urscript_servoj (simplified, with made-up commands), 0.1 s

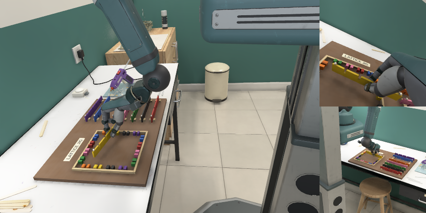R joints -13 80 123 -72 19, 442 116 813, 18 25 -95, 98 -4 18, 0, tips 15 40 124, 16 55 126, 6 45 64. Torso joints 820. Base. Camera 38 565 1219, 39 -78 -50, -91 -40 -8
servoj([-0.2320, 1.3878, 2.1475, -1.2529, 0.3338])
rq_move(255)
set_thumb([0.015, 0.040, 0.124])
set_index([0.016, 0.055, 0.126])
set_middle([0.006, 0.045, 0.064])
set_torso([0.820])
set_base([0.000, 0.000, 0.0000])

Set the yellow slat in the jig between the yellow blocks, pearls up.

servoj([-0.2321, 1.3793, 2.1555, -1.2526, 0.3339])
rq_move(254)
set_thumb([0.016, 0.046, 0.123])
set_index([0.017, 0.048, 0.124])
set_middle([0.006, 0.044, 0.065])
set_base([0.000, 0.000, -0.0001])
